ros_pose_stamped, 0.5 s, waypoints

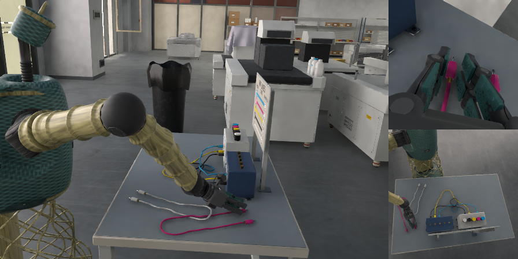R 820 -408 31, 85 -3 -52, -3 -100 0, 23. Base. Camera 265 -1497 726, 30 91 -30, 95 -30 3
pose: {position: {x: 0.8200, y: -0.4080, z: 0.0310}, orientation: {x: 0.871, y: -0.014, z: 0.491, w: 0.007}}
gripper: {position: 0.0228}
base: {forward: 0.0000, left: 0.0000, turn_left: 0.000}

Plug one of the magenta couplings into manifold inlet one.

pose: {position: {x: 0.8202, y: -0.4094, z: 0.0313}, orientation: {x: 0.871, y: -0.014, z: 0.491, w: 0.007}}
gripper: {position: 0.0000}
